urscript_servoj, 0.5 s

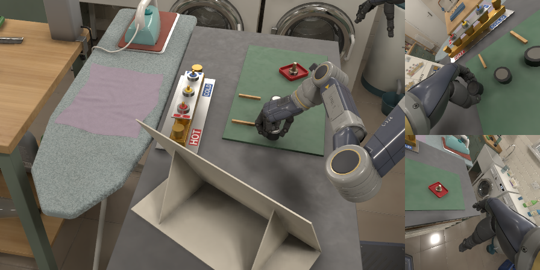R joints 47 68 -71 118 45 -97 55, 467 -159 201, 0 0 -100, 100 0 0, 96, tips 15 -12 123, 21 106 124, 4 106 125, -13 107 122, -28 104 102. L joints 74 57 -103 112 18 -85 81, 446 311 41, 0 1 -100, -78 -63 -1, 31, tips 16 -21 124, 24 -68 125, 6 -66 125, -10 -40 62, -21 -40 56. Torso joints 659. Base. Camera -121 1122 893, 54 -51 -67, -67 -74 3
servoj([0.8177, 1.1937, -1.2370, 2.0617, 0.7856, -1.6954, 0.9581]) # right
rq_move(0) # right
set_thumb([0.015, -0.012, 0.123]) # right
set_index([0.021, 0.106, 0.124]) # right
set_middle([0.004, 0.106, 0.125]) # right
set_ring([-0.013, 0.107, 0.122]) # right
set_little([-0.028, 0.104, 0.102]) # right
servoj([1.2978, 0.9862, -1.7967, 1.9535, 0.3063, -1.4877, 1.4058]) # left
rq_move(173) # left
set_thumb([0.016, -0.021, 0.124]) # left
set_index([0.024, -0.068, 0.125]) # left
set_middle([0.006, -0.066, 0.125]) # left
set_ring([-0.010, -0.040, 0.062]) # left
set_little([-0.021, -0.040, 0.056]) # left
set_torso([0.659])
set_base([0.000, 0.000, 0.0000])

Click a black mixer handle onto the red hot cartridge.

servoj([0.8176, 1.1950, -1.2348, 2.0625, 0.7878, -1.6971, 0.9582]) # right
servoj([1.1477, 1.1807, -1.4990, 1.6516, 0.5892, -1.3981, 1.1695]) # left
rq_move(214) # left
set_thumb([0.018, -0.054, 0.114]) # left
set_index([0.022, -0.051, 0.121]) # left
set_middle([0.005, -0.051, 0.119]) # left
set_ring([-0.010, -0.041, 0.058]) # left
set_little([-0.021, -0.041, 0.052]) # left
set_torso([0.658])
set_base([0.000, 0.000, -0.0005])
